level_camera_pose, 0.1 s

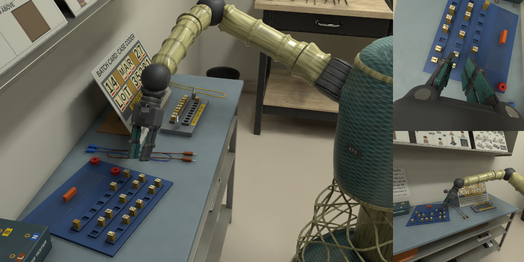R -164 837 1226, -20 85 -48, -92 0 39, 26. Base. Camera 939, 0 52 85, 100 -1 0
R459709556480585452408500539026 B500500500

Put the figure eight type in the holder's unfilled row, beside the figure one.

R454710544478585452409500541026
